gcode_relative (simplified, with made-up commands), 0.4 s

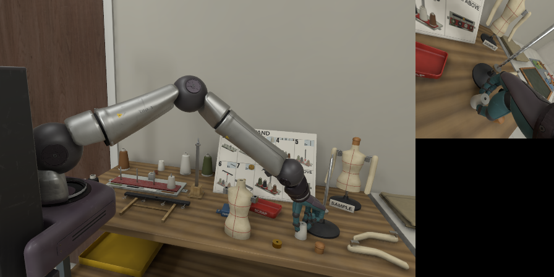R 415 -592 40, 0 0 -100, 71 -70 0, 24, tips 15 23 125, 24 62 126, 6 63 125, -10 40 66, -21 39 60. Base. Camera -409 -461 507, 94 23 -24, 24 -97 5

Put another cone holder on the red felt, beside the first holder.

G91 G1 X6.8 Y21.9 Z35.0 A0.1 B0.1 C1.6 S7.0
M100 (thumb) 1.1 9.0 -2.4
M100 (index) -0.8 -5.0 -1.8
M100 (middle) 0.1 -5.3 -2.1
M100 (ring) 0.1 -0.1 -4.7
M100 (little) 1.1 0.0 -3.0
